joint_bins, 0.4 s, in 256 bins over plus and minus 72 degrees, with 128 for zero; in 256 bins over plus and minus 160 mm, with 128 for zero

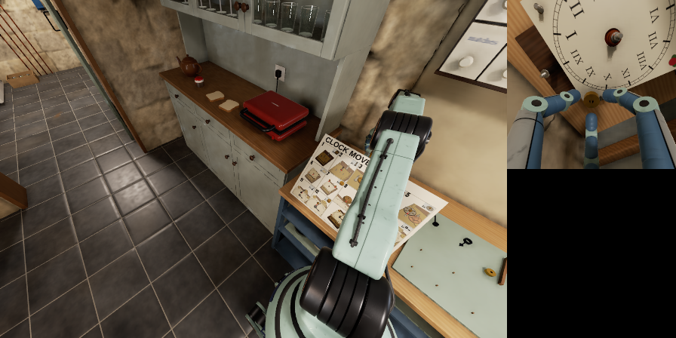R joints 74 64 41 8 73 -105, 175 -669 921, 0 1 -100, 88 48 1, 36, tips 0 -26 146, 23 13 146, -23 13 147. Torso joints 281. Base. Camera 32 160 1529, 51 -42 -75, -64 -77 0

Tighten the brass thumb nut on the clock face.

128 129 128 128 127 45 65 128 128 128 128 128 128 128 128 128 128 128 128 128
